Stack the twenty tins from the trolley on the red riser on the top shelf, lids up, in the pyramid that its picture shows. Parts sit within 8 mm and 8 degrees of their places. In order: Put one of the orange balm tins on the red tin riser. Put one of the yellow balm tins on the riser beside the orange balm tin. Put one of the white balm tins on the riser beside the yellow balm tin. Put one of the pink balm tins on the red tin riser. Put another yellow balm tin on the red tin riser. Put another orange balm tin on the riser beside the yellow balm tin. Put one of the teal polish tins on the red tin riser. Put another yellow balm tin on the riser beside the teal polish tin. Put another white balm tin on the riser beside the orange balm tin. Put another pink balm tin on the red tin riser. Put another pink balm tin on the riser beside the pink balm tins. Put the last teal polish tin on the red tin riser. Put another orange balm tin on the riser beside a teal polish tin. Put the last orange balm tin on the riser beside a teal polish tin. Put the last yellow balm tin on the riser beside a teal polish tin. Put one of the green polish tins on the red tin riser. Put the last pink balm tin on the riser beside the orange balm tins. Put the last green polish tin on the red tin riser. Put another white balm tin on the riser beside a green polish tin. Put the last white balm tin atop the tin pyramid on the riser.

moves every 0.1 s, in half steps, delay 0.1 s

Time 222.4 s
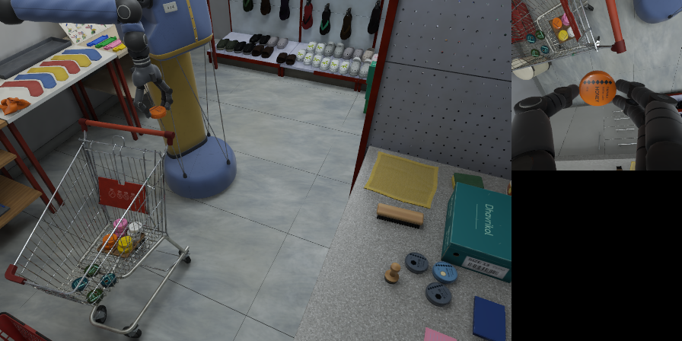C543 R407686541505599491560504580060t500459676i515541678m485540678e298591561

B539535566
B542538571
B545540577
B547542580
B549544583
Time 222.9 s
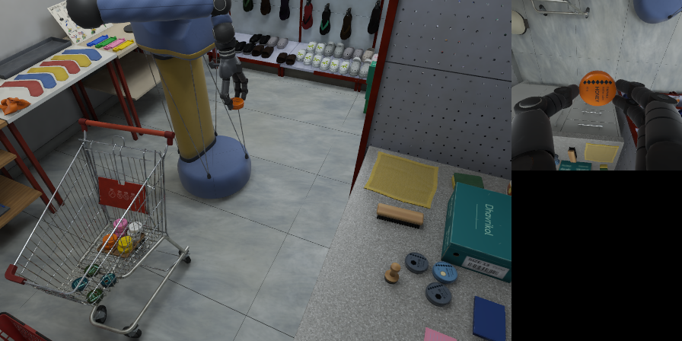C543 R489686556507599492536504593060t500459676i515541678m485540678e379591547

B548544583
B548544584
B547543580
B546542578
B543539574
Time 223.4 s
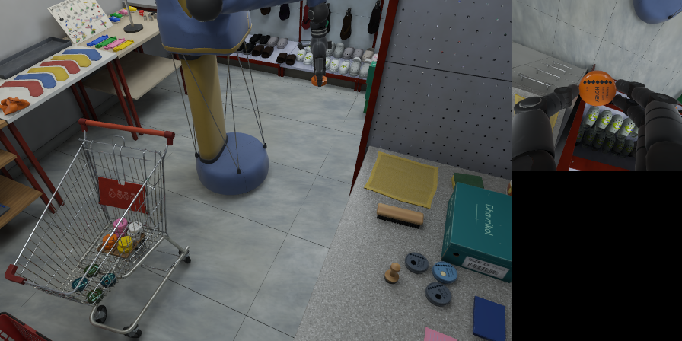C543 R574686600509599495507505600060t500459676i515541678m485540678e471591557

B540536569
R496496502 B537533563
B534530557
B529525548
B524520540
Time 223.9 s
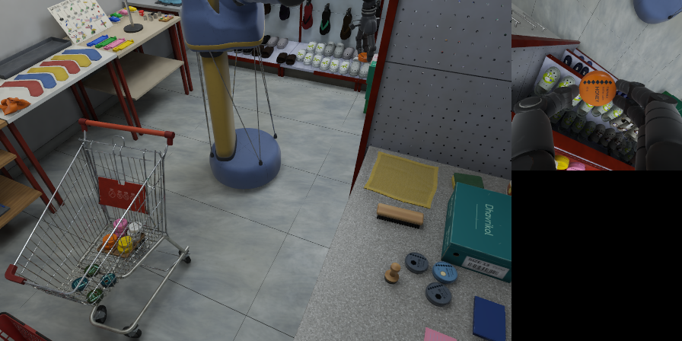C543 R626686647510599497485505599060t500459676i515541678m485540678e535591583

B518515531
B513511521
B507506511
hold
hold
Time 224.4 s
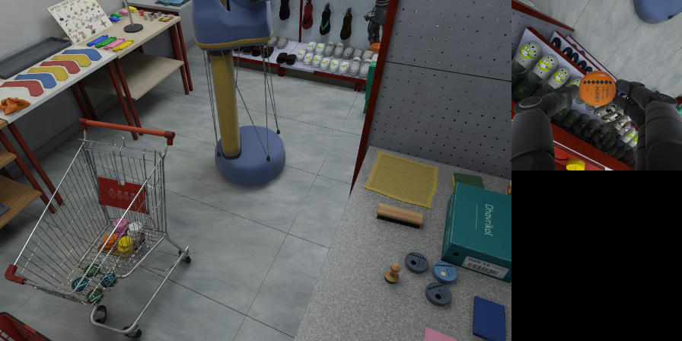C543 R640686664510599498478505597060t500459676i515541678m485540678e553592593

hold
hold
hold
R521492516e515476516
R542484524e532456534
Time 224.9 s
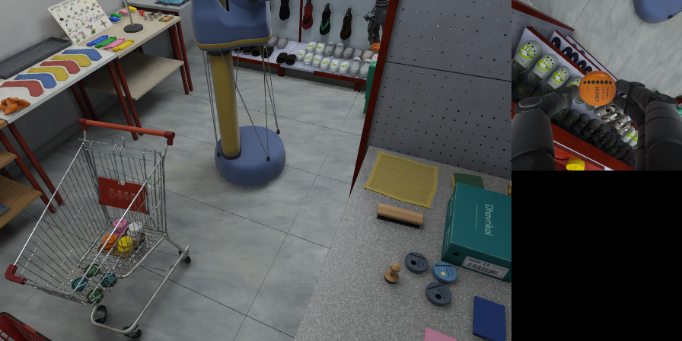C543 R641686664510599498478504597060t500459676i515541678m485540678e555589595

R562476534e550456547
R573476540
R588474543497498500500
R594474545e576466575
R600472547e571446588
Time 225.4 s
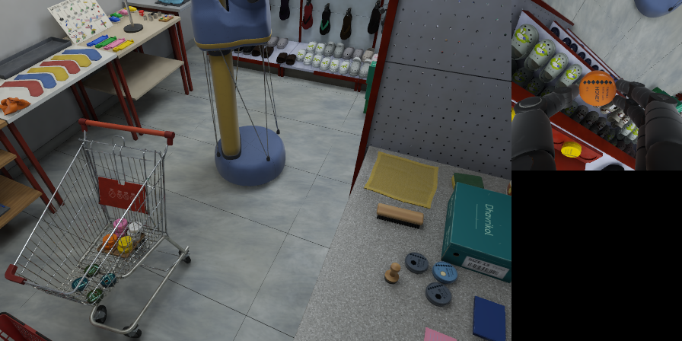C543 R663680674509600497477505597060t500459676i515541678m485540678e572578611

R599472544498500499500e567452590
R602472541e570472590
R602476537498498499500e571488588
R605480534498498499500e572496591
R607482530498498499500e572502597
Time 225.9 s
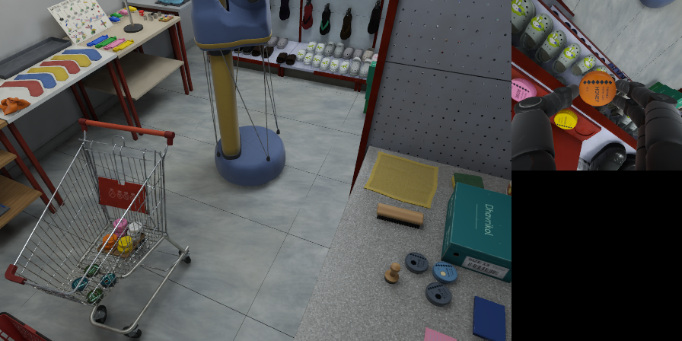C543 R688675682507600496476506597060t500459676i515541678m485540678e587570630

R607486528e570510600
R608488523498500499500e570518607
R603496512497500498500e566528605
R596502505e563536602
R582510497
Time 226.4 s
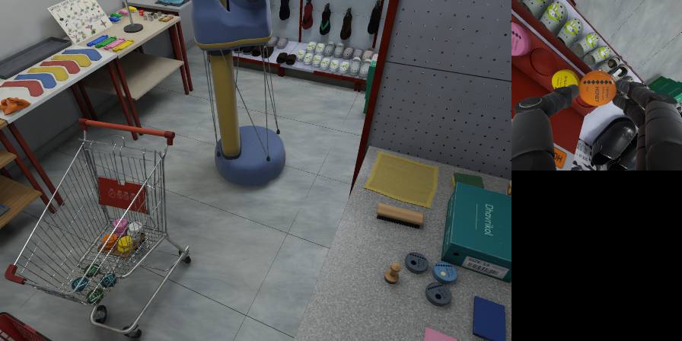C543 R720674687506600495476506597060t500459676i515541678m485540678e609573662

R564518491
R544522488
R526522489
R509512494
hold
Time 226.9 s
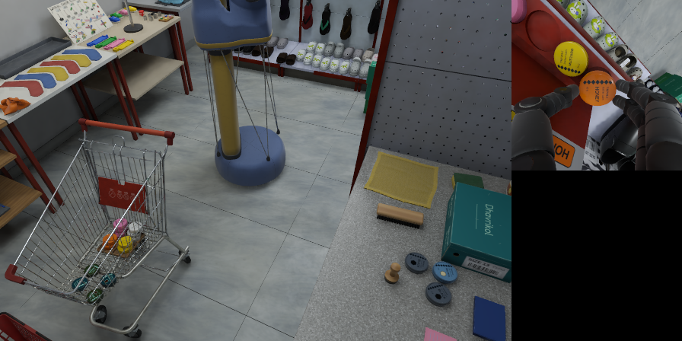C543 R732680684506600495476506597060t500459676i515541678m485540678e616580673

R496494502
hold
R496498502
R497506500
R497512500
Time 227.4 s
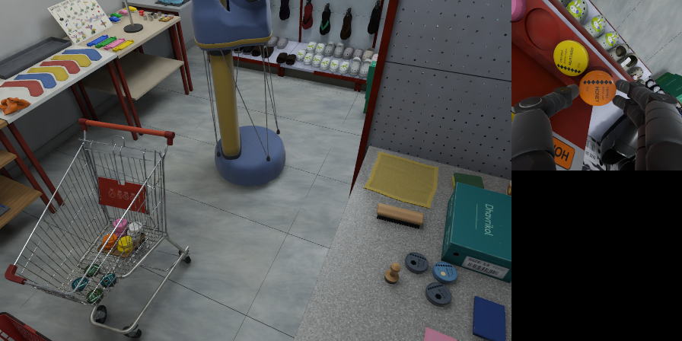C543 R732680684507600495476507597060t500459676i515541678m485540678e616581673

R497514500501500498500
R496514502
R494514501
R496510502
R496504502
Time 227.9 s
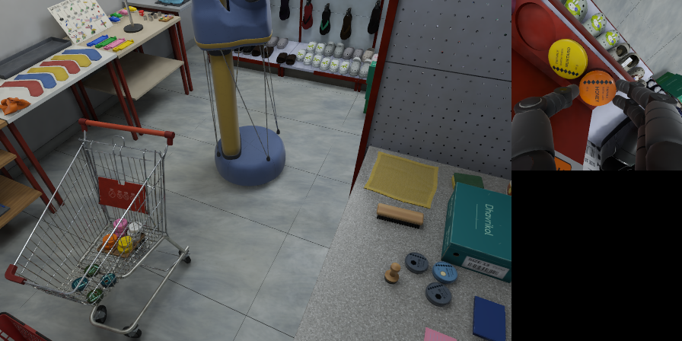C543 R732685684508600495476506597060t500459676i515541678m485540678e616583671

R496500502500502500500
hold
hold
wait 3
R498496503
hold
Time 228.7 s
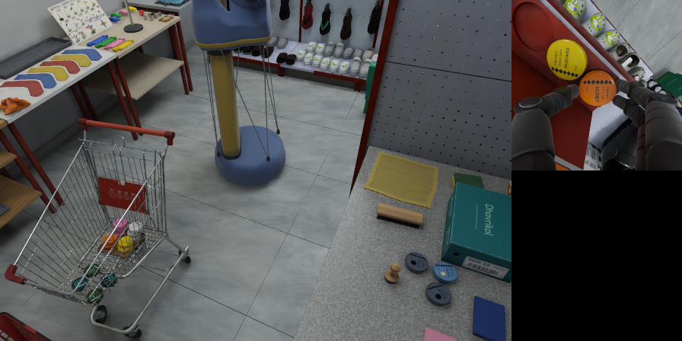C543 R732685684508600495477506597060t500459676i515541678m485540678e616584671

hold
hold
R494496501
R494498501
R494500501
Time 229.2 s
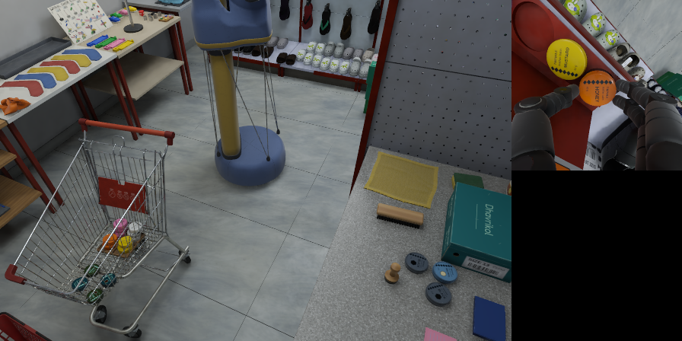C543 R732685684508600495477506597060t500459676i515541678m485540678e616584671

R496502502
R496502502
hold
R496498502
hold
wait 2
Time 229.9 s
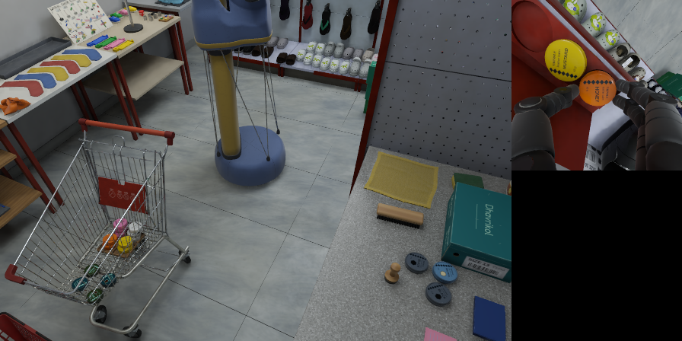C543 R732687684508600495477506597060t500459676i515541678m485540678e616585670

Rt500506499i500494499m500495500
Rt500501500i500499500m500499500
Rt500498500i500502500m500502500
Rt500497500i500503500m500503500
Rt500497500i500504500m500504500
Rt500495500i500505500m500505500
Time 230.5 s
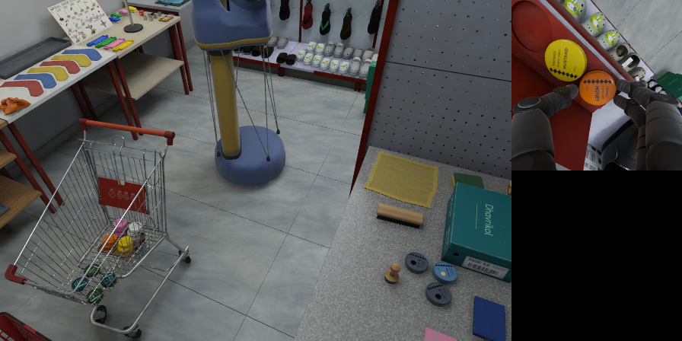C543 R732687684508600495477506597065t500456677i515543678m485542678e616585670

Rt500496500i500503500
hold
hold
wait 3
R495480504
R492460504
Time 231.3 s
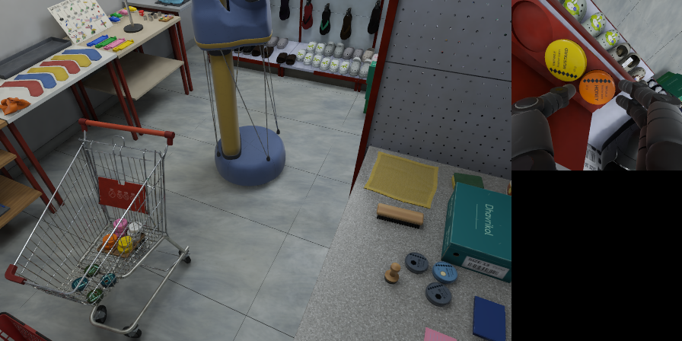C543 R732686684507600495477506597073t500452677i515547678m485547678e616585670

R481442508
R464434515
R434440525e469454462
R406456529503500500500e454454428
R388480513504500498500e444472401
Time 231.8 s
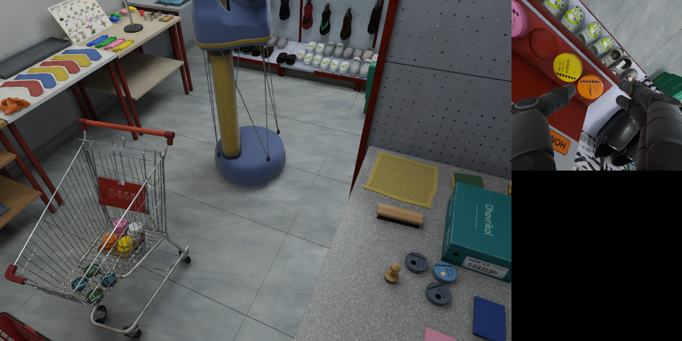C543 R719672689509600495477506597073t500452677i515547678m485547678e607572659

R380498497506500499500e438490389
R380512480506500499500
R382516471
R382520464506500499500e429518392
R382522461506500499500
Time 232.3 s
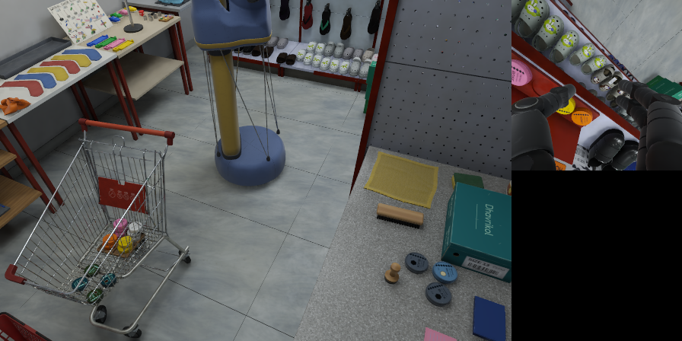C543 R691673685512599498477505597073t500452677i515547678m485547678e591570635

R382522457506500499500
R386524455506500499500
R388526453506500499500e418542409
R389526452e413542412
R396524455503500500500e416548422
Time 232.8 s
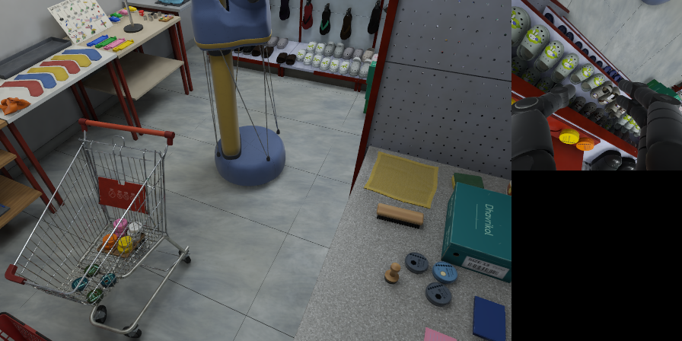C543 R659680672516599502477501597073t500452677i515547678m485547678e563580603

R404524455503500500500e418554429
R419520462e429548442
R436514472502500501500e445542456
R465508486e471522478
Re490508493
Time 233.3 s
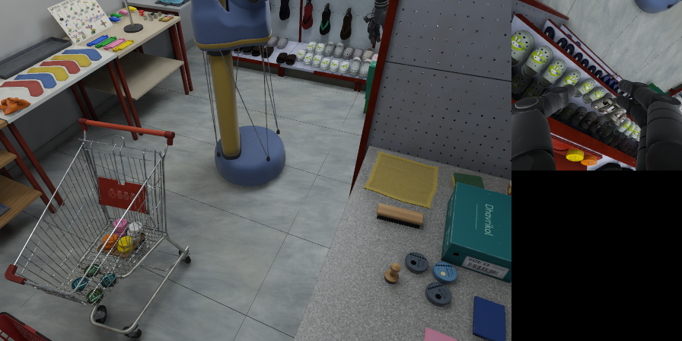C543 R640686664517598504477500597073t500452677i515547678m485547678e546590590

hold
hold
hold
R494496501
B500499500
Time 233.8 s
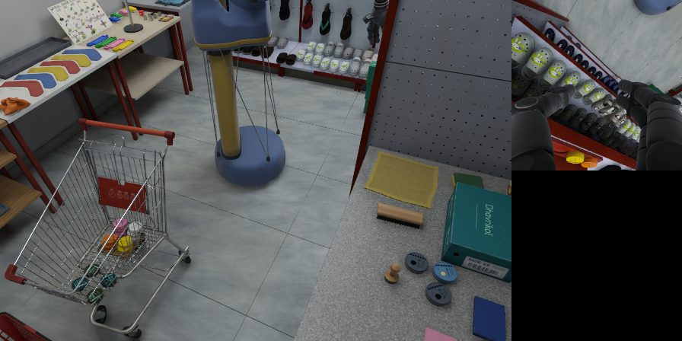C543 R640686664516599504477500597073t500452677i515547678m485547678e546590590

B497497497
B493493492
B490489487
R494496498 B487485482
B483481478
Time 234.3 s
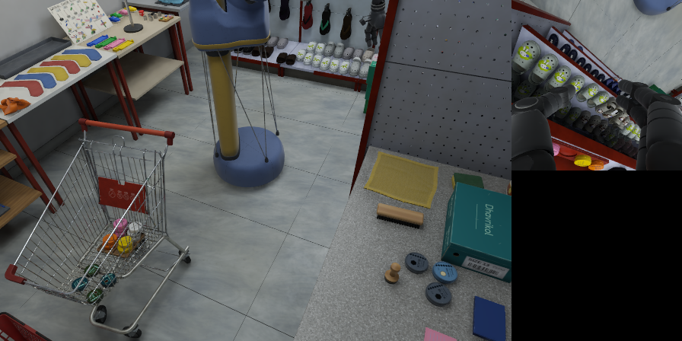C543 R632686653516599503480500598073t500452677i515547678m485547678e535590582

B479478474
B476474470
B473471465
B470468462
B467466459
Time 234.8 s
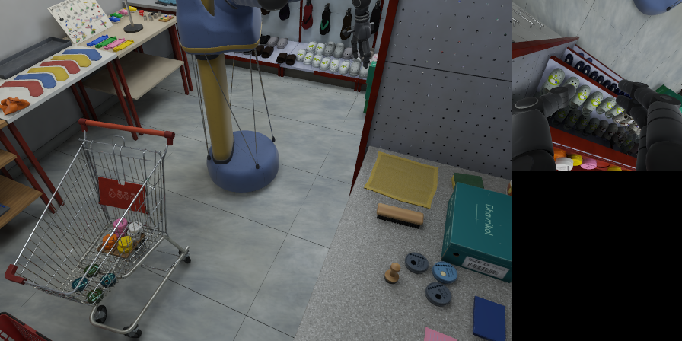C543 R605686619517599501492500600073t500452677i515547678m485547678e500590561

B465463456
B462461452
B460459450
B459458449
B458457447
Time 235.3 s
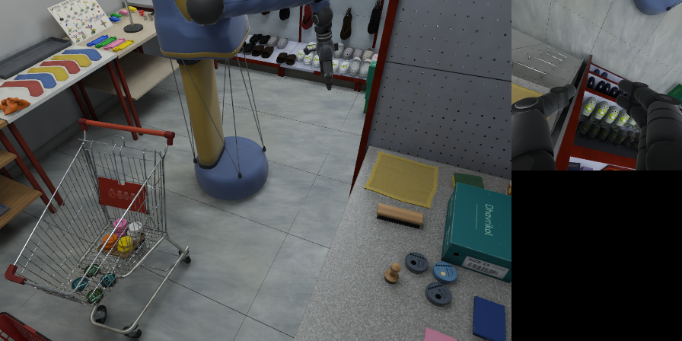C543 R562686580517599499507500600073t500452677i515547678m485547678e456590541

B456455445
B456454445
B455454444
B455454443
B456455445
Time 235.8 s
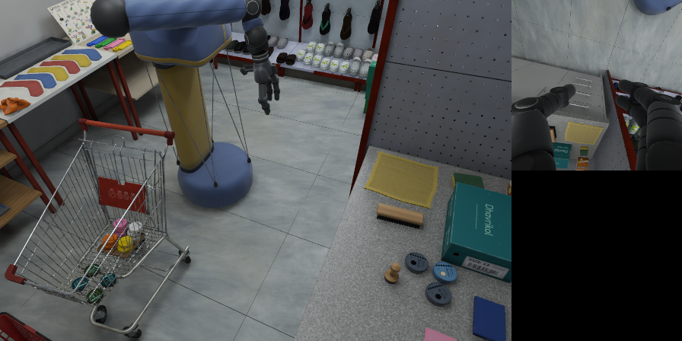C543 R491686537516599495530500595073t500452677i515547678m485547678e373590522

B457456446
B457456446
B458457448
B460459451
B462461452
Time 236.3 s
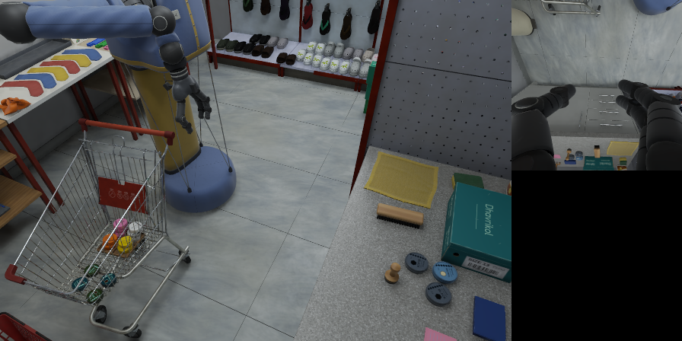C543 R424686514515599492548500588073t500452677i515547678m485547678e305590522

B464463455
B467465458
B469467461
B472470464
B475474468
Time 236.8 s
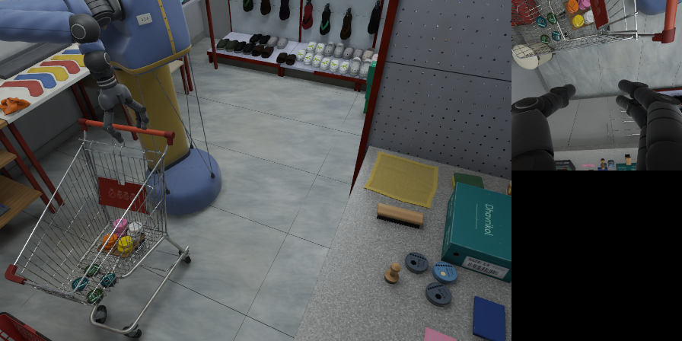C543 R368686504514599490560500580073t500452677i515547678m485547678e252590530

B478477472
B482480477
B485483481
B489488485
B492492490
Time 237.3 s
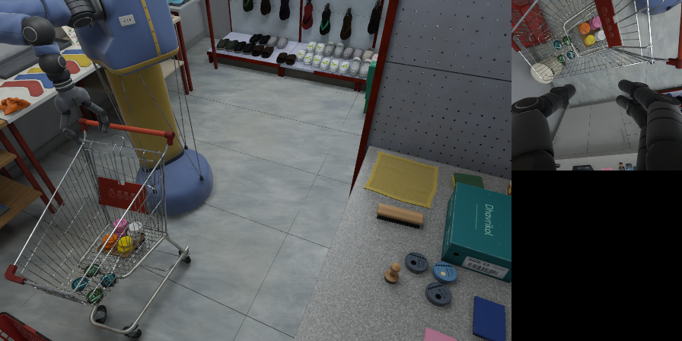C543 R340686503513599489566500575073t500452677i515547678m485547678e228590537

B496496495
hold
hold
hold
hold
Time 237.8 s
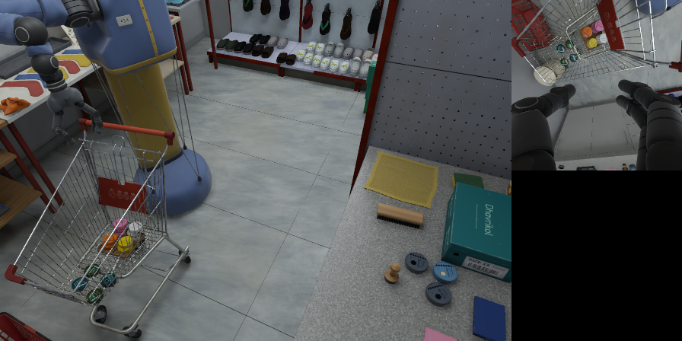C543 R335686503512599489568500574073t500452677i515547678m485547678e222590540

hold
R491518488500496500500
R484542471499492502500
R474564455499488502500
R470574447496484502500e487538498
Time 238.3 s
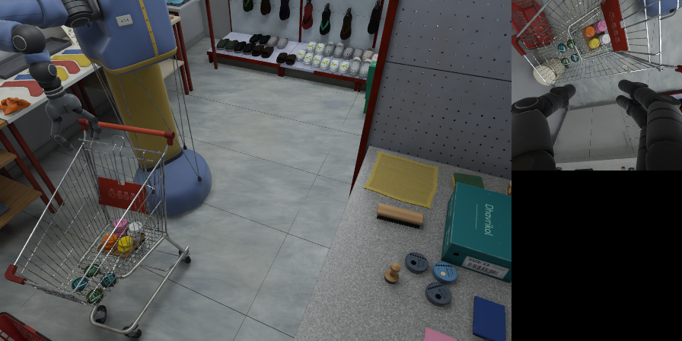C543 R332694497512599489563500577073t500452677i515547678m485547678e220594539

R466584442494480501500e488534499
R466588439494476501500
R464594438496474502500
R467594438495474504500
R468596439493474502500e511528488
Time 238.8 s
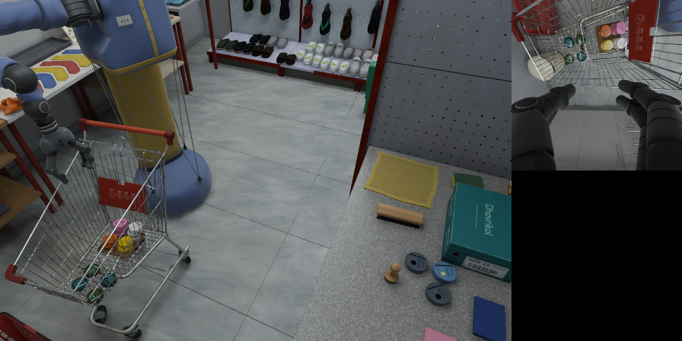C543 R323716482512599490547503588073t500452677i515547678m485547678e220601538

R469598442493472502500e515526486
R469598444493470502500e519530484
R471600446493470502500e526528482
R477602448493472502500e537528478
R480604453493470502500e545536474
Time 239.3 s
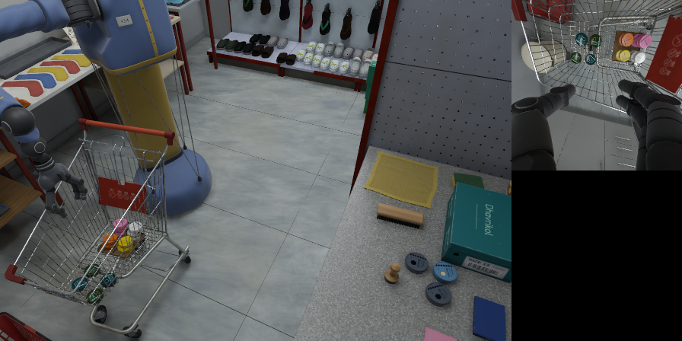C543 R314747465512599490520508598073t500452677i515547678m485547678e228609532

R487608460493470502500e550538473
R491610466493472502500e556542472
R497614470493472502500e562550471
R503616480494474501500e566558472
R511616486494474501500e570564473
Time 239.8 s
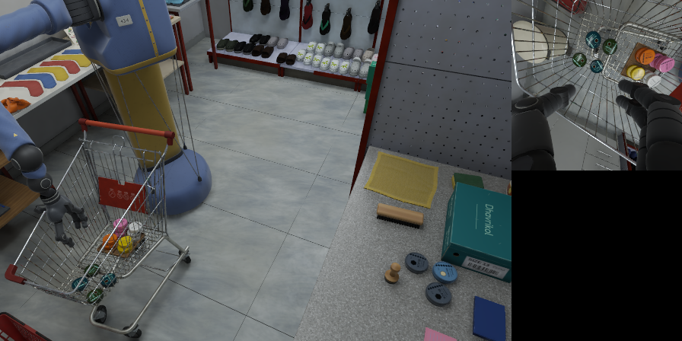C543 R311774456512599490496511599073t500452677i515547678m485547678e240617526

R516616489494476501500e576572475
R525616494494478501500e581580478
R530616497494480501500e582586484
R534614501496486499500e584592488
R534614501497492500500
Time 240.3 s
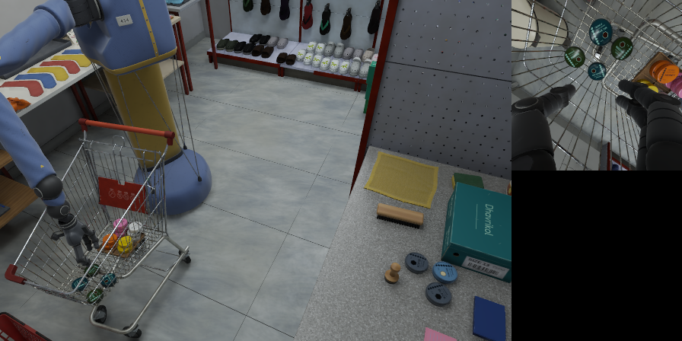C543 R316806453512599490477513596073t500452677i515547678m485547678e259634520

R531598498e564600505
R526588499e535608516
R516570499497500498500e516598519
R507554500e512584517
R503528500
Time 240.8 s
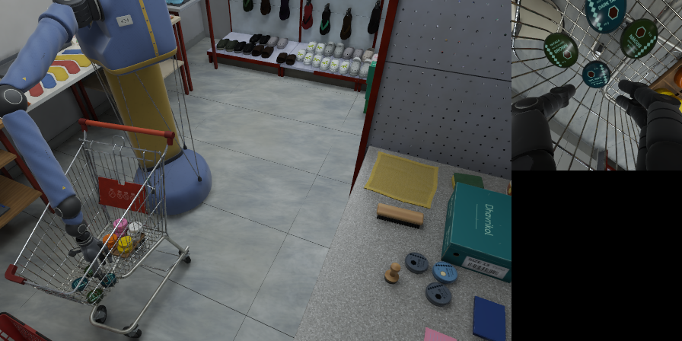C543 R322831451512599489474514596073t500452677i515547678m485547678e272658521

R502508501
hold
hold
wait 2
R499496502
R496496499
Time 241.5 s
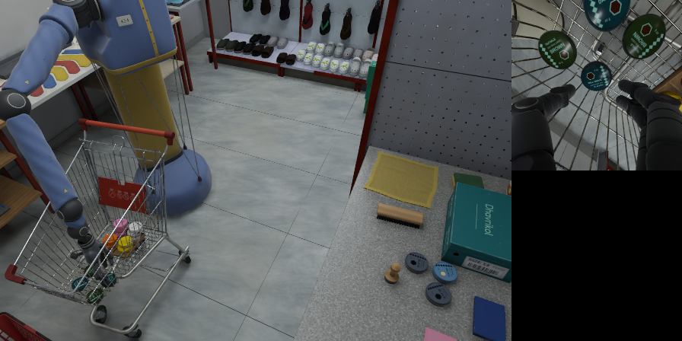C543 R322833451513599488474514596073t500452677i515547678m485547678e272663522

hold
hold
hold
R497508498500510500500e506532509
R494522495500518497500e501550516
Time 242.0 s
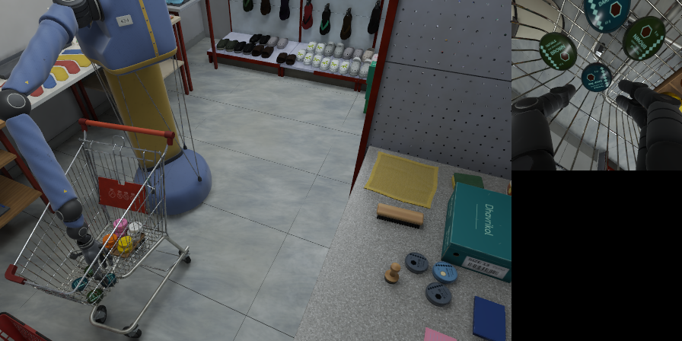C543 R321834451513599488475514596073t500452677i515547678m485547678e272663522

R494530495500516497500e508554516
R496530495498510499500
R500526497
R501518498
R501506498
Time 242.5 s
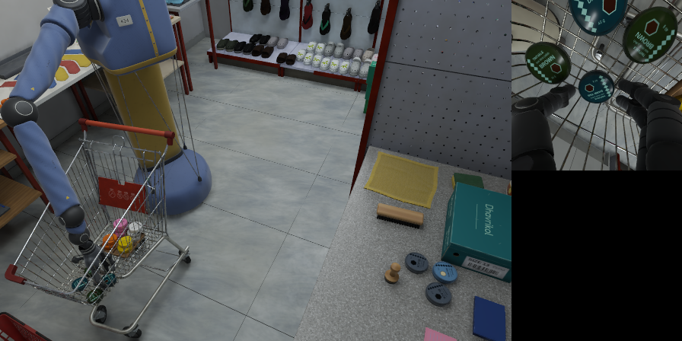C543 R320842449512598487485515598073t500452677i515547678m485547678e274674525

hold
R499496502
hold
Rt500504500i500496500m500496500
Rt500505500i500495500m500495500
Rt500505500i500495500m500495500
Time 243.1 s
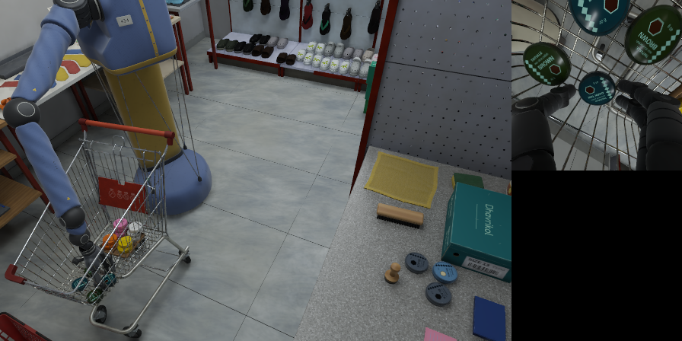C543 R320843449512598487485515598070t500453677i515545678m485545678e274675525

Rt500505500i500495500m500495500
Rt500505500i500495500m500495500
Rt500501500i500495500m500495500
Rt500503499i500498499m500498499
Rt500508499i500495499m500495499
Rt500513497i500492498m500492498
Rt500513498
R500492503t500513497i500490498m500490498
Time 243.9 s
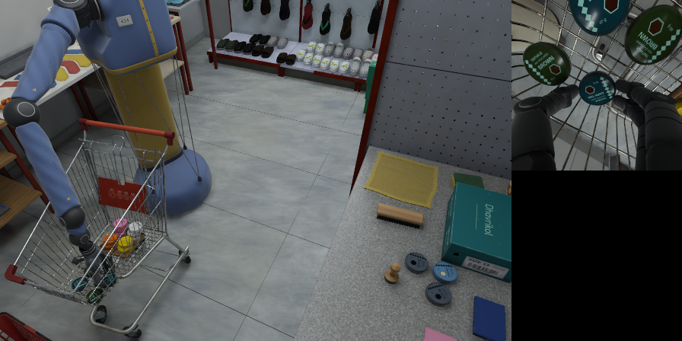C543 R320843449512598487485515598059t500458676i515540678m485540678e274675525

R501476506
R501456508
R500430513
R499410514
R489390512
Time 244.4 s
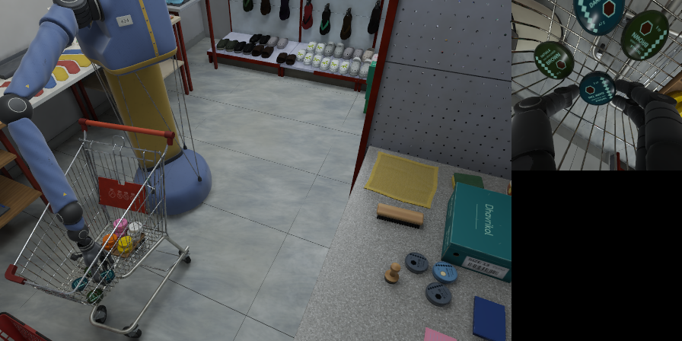C543 R320835450512598487485515598059t500459676i515540678m485540678e269667524

R477378510e438416493
R470372507503504500500
R468370506503508500500
R468368506503514500500
R474370508504518498500
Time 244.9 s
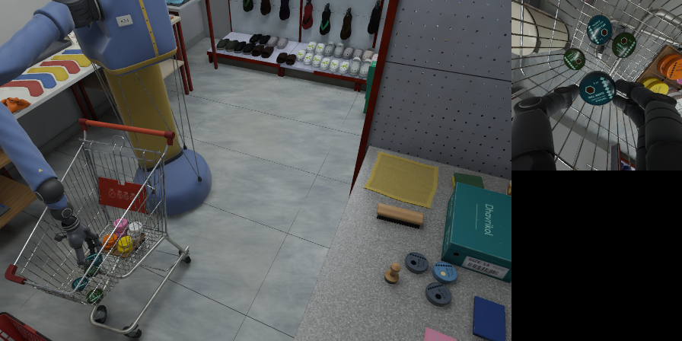C543 R314800453512598486489516598059t500459676i515540678m485540678e244641525

R483366512507520498500e441440518
R490368520506522499500e450448517
R498366526506524499500
R503370532506524499500
R508374539507526498500
